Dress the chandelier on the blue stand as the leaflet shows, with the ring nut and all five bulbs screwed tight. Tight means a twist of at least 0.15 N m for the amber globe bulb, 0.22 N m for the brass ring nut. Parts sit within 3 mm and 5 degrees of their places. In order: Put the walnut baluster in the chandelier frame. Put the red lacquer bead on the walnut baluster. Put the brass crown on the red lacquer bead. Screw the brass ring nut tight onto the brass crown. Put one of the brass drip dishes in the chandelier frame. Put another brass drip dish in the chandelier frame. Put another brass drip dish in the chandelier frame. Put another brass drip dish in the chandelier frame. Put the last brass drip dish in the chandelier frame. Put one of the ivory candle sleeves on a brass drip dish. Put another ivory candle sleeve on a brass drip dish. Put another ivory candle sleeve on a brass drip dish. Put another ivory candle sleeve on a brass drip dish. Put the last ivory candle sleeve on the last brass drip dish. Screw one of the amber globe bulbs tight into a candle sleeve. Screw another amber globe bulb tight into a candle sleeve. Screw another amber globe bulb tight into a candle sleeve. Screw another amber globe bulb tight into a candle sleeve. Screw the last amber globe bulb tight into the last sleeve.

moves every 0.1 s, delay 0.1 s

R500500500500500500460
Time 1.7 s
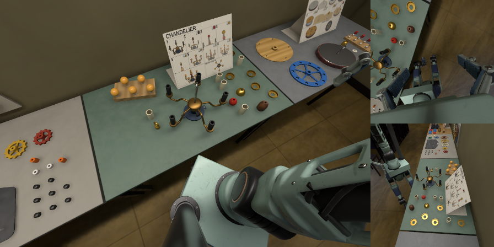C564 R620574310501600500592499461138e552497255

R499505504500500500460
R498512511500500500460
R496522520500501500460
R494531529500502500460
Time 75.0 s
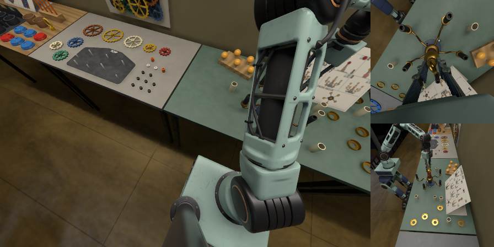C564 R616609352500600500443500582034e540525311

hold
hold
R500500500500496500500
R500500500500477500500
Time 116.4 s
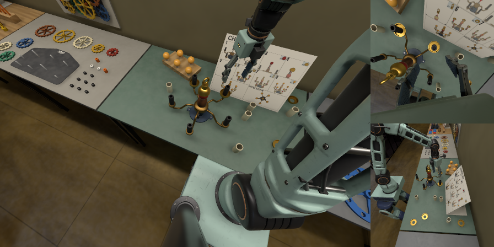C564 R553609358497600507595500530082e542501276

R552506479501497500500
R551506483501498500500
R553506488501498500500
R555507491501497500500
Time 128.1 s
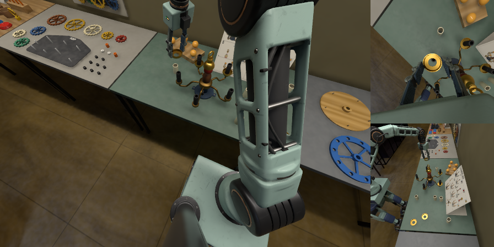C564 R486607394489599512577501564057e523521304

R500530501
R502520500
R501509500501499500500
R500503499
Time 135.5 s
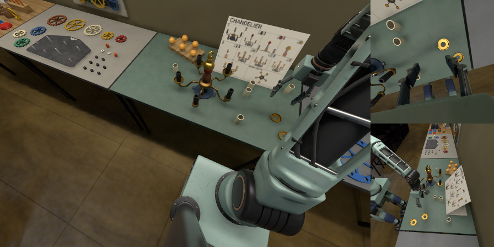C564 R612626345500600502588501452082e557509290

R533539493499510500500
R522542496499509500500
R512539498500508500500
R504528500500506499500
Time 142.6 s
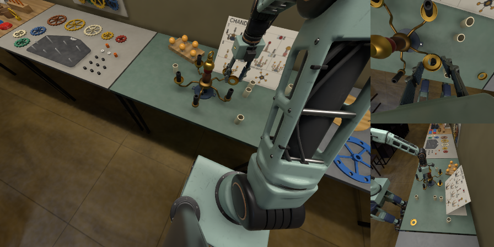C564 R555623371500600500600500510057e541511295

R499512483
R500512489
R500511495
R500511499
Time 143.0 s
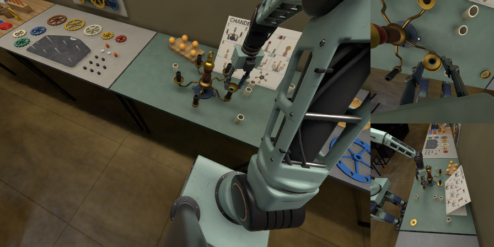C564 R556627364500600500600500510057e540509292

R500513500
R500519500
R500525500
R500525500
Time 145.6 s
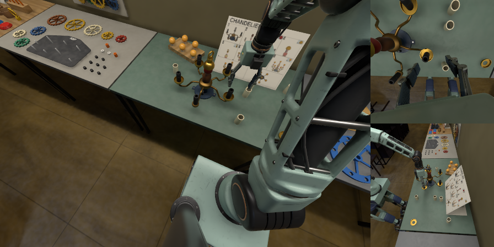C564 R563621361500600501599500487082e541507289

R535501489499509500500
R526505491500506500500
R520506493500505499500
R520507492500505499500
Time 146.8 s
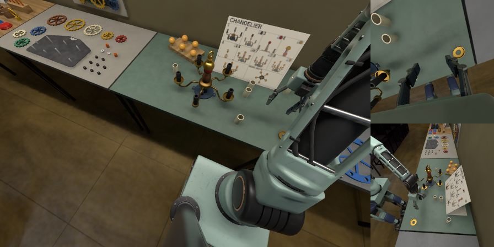C564 R609634337500600501584501446082e557509291

R533516460500513499500
R532517460500513499500
R527519467500511500500
R521522474499510500500
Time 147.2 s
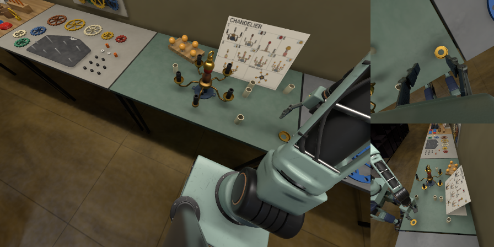C564 R624641321500600501572500431082e566511290

R512520485499507499500
R505516495500504499500
R501509499500502500500
R500503500
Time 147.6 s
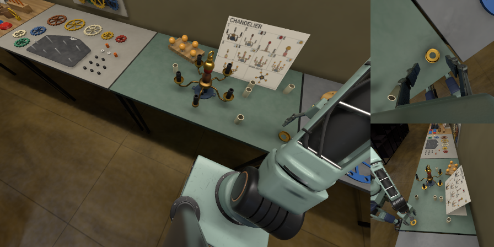C564 R629649315500600500566500425082e573515292

hold
hold
hold
hold
hold
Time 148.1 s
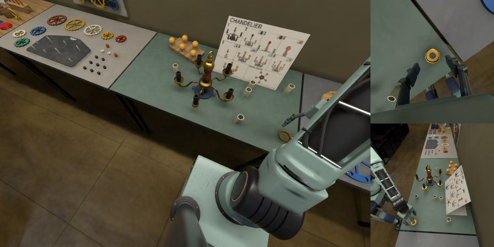C564 R629649315500600500565500424082e573515293

R501508500
R502518500
R502527500
R502530500
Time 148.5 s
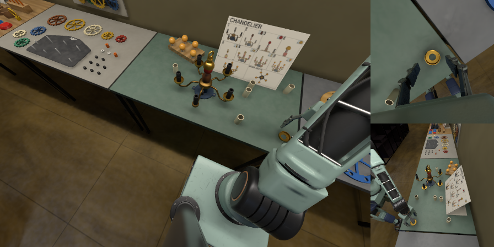C564 R629654315500600500565500424082e575517294

R501526500
R500517500
R500508500
hold
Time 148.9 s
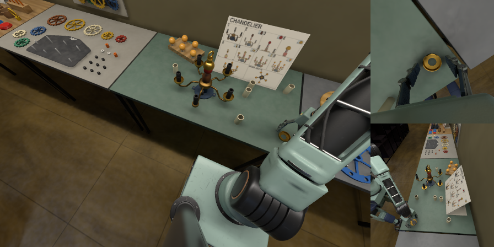C564 R630664315500600500565500424082e580523298

hold
R500500500500500499470
hold
hold
hold
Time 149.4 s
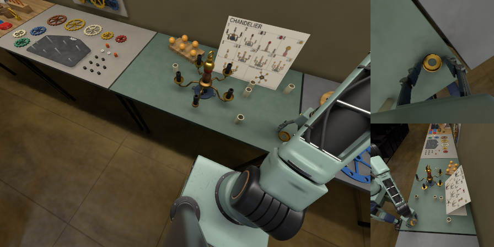C564 R630664315501600500565500424071e581523298

hold
hold
R500500500500500500493
R500500500500500500504
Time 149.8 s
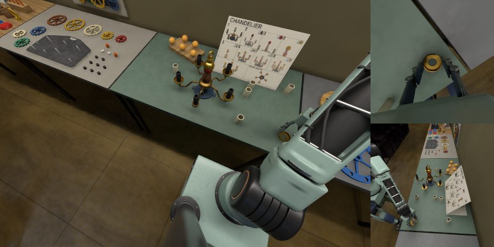C564 R630664315501600500565500424057e580523298

hold
hold
hold
hold
R499490500500498500500
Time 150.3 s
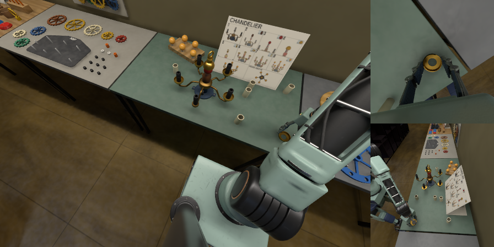C564 R630664315501600500565500424057e580523298

R497481501500496500500
R487475505500493500500
R475474510500490501500
R463477515499489500500
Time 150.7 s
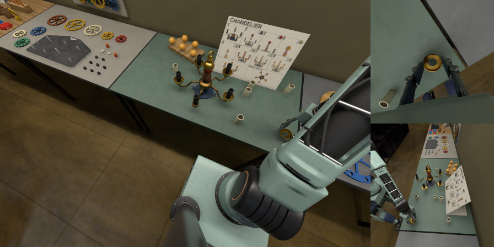C564 R626656317501600501571500430057e576519295

R455481518499488500500e465483495
R451484519499488501500e466485494
R451484519500488501500e469486491
R452484519500488501500
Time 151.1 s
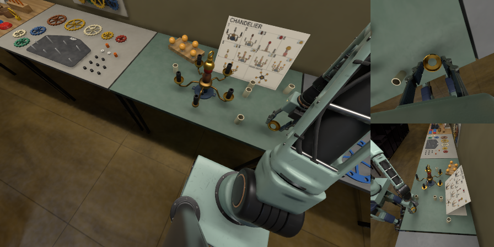C564 R606648324501600500583499444057e562511291

R451484520500487501500
R452484520500488501500
R452484519500488501500
R451484519500487500500
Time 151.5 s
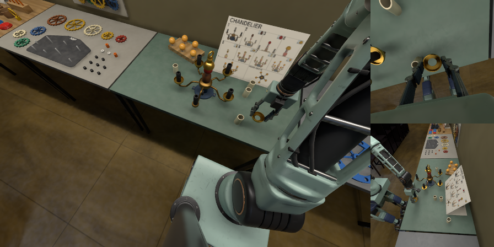C564 R584641332501600500592500460057e550506286

R452484520500488500500
R452484520500488501500
R452484520500487501500
R452484519500488501500
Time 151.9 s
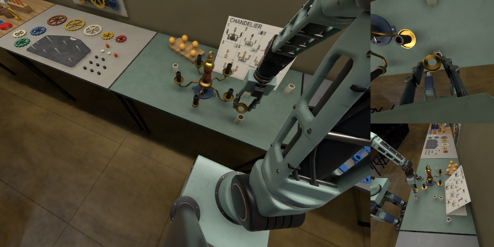C564 R563634340501600500598499478057e542503281

R451484520500488501500
R452484520500488500500
R452484520500487500500
R451484520500487501500
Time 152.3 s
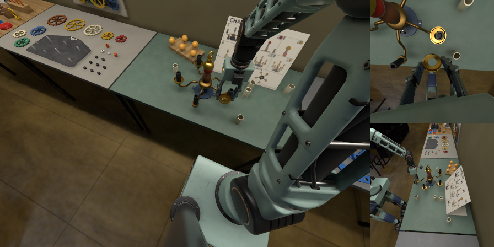C564 R541626348501600500600499497057e536502279

R452485519500488501500
R454485519500488501500e484505507
R455486518500488501500e484506508
R463493515500491500500
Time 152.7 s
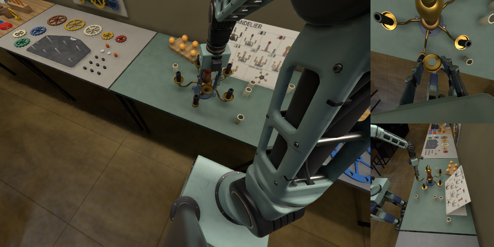C564 R520620356501600500599499516057e530504281

R473501511500493500500
R485509506500495501500
R494513502500496501500
R499508501
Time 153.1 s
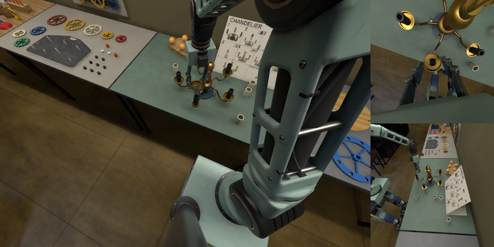C564 R510621360501600499597499526057e526507285

hold
R501500500
hold
hold
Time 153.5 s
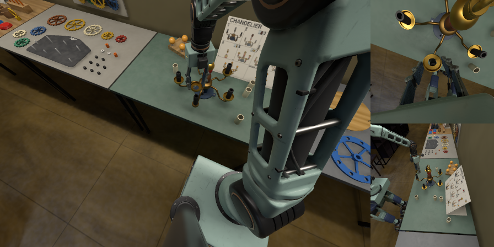C564 R510622360500600500596500527057e526507286

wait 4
R500504493
R501509486
R501511484
R501512485
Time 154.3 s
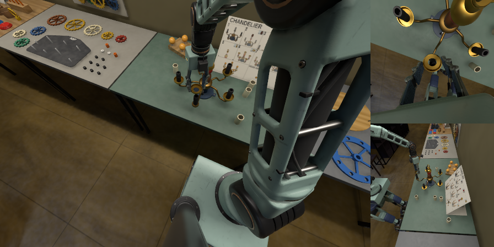C564 R510624357500600500596500527057e526507285

R501511491
R500511496
R500511499
R500513500
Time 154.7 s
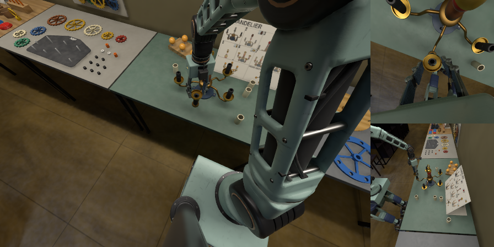C564 R511629353500600500596500527057e526506285

R500519501
R500525501
R500525500501500500500
R501521500
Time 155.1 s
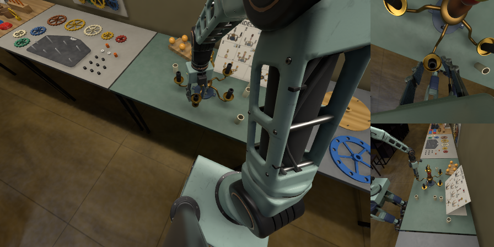C564 R511638353500600499596500527057e524509289

R501515500
R500511500
R500505500
hold
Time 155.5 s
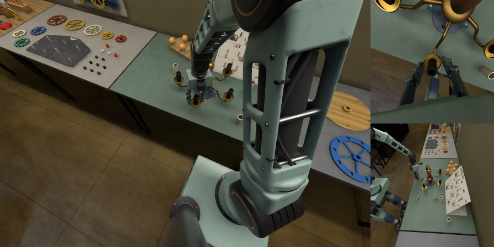C564 R511645353500600500596500527057e523512293

hold
R500502500500500500521
hold
hold
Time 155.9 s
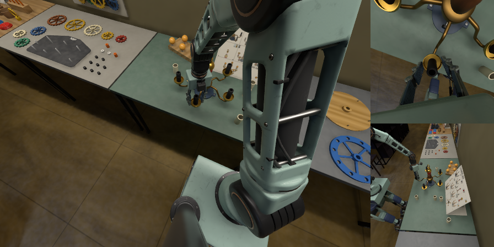C564 R511645353500600500596500527058e523512293

hold
hold
hold
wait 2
R500490500500501500500
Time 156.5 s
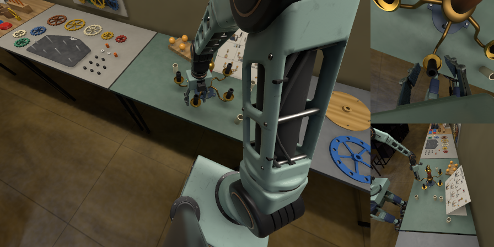C564 R511645353500600500596500527078e523512293

R500478500500504500500
R500464500500507500500
R501454500500508500482
R509452500499509500500
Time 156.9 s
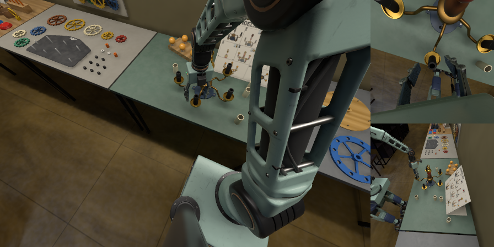C564 R511634353500600501598500520078e525509288

R518458501499509500500
R528474502500508500500
R535490503500507500500
R531501502499506500500
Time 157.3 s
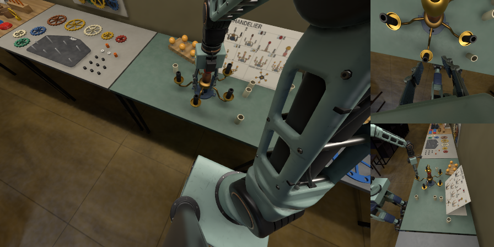C564 R520619354500600501600500507060e530503279

R522505502499505500500
R521507501500504499500
R527510500500505499500
R538515496500507500500
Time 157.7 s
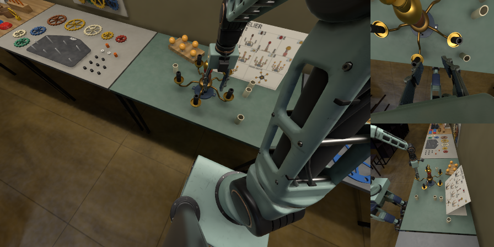C564 R531621355500600500600500500060e533503280

R545518491500509500500
R548519483500510500500e510500502
R546519477501510500500e509499499
R544520471501510500500
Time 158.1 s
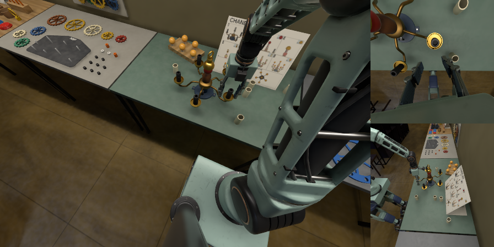C564 R551629350500600500599500486060e537504283

R542519469500510499500
R535521472500510499500
R526523478500508499500
R515521487500506500500
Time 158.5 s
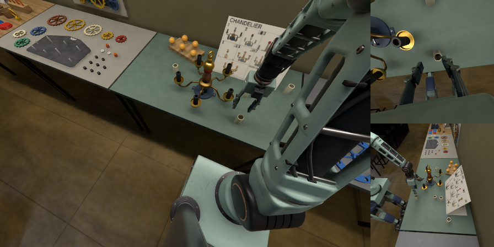C564 R566637340500600501596501473060e542504283

R506516495500504500500
R501510499
hold
hold
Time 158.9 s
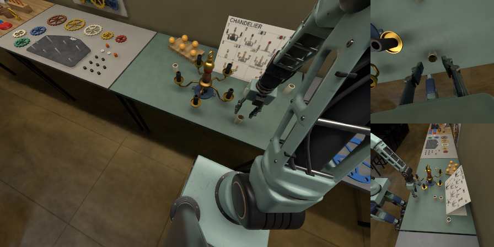C564 R570644336500600501594501467060e544506286

hold
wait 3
R501508500499500500500
R501518500
R501526500
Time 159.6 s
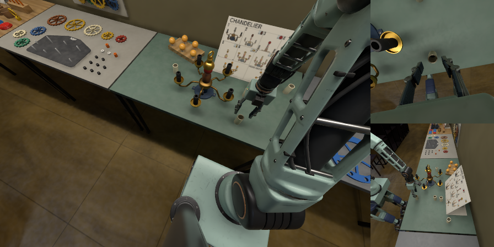C564 R570644336500600501594501467060e544506288

R500529499500500499500
R500525499
R500517500500500500500
R501507500
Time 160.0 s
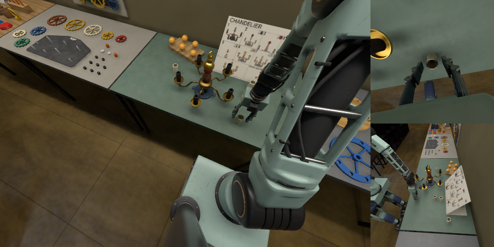C564 R571656336500600500595499467060e546512297

hold
hold
R500500500500500500469
hold
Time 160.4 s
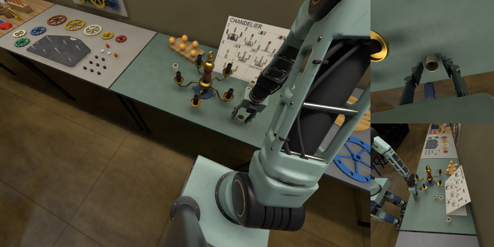C564 R571659336500600500594500467060e547513298

hold
hold
hold
hold
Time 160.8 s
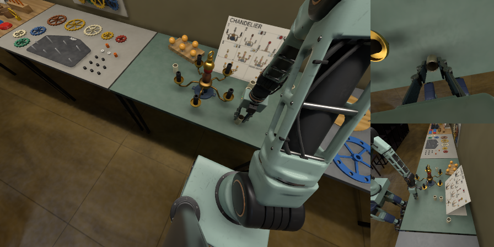C564 R571659336500600500594500467033e547513298

hold
R500500500500500500494
hold
hold
hold
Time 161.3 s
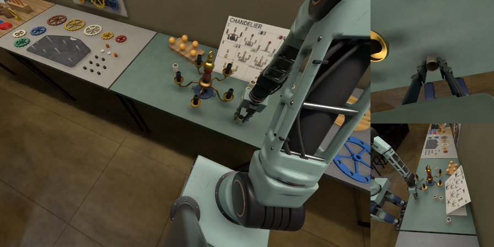C564 R571659336500600500594500467033e547513298

hold
R499490500500498500500
R497480501500496500500
R486471505500493500500
R475466510500490500500
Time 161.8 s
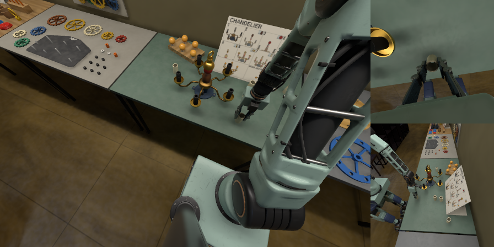C564 R570653336500600500596500471033e546511295

R464465514499489500500
R458469516499489500500
R455471517500488500500
R455471517500488501500
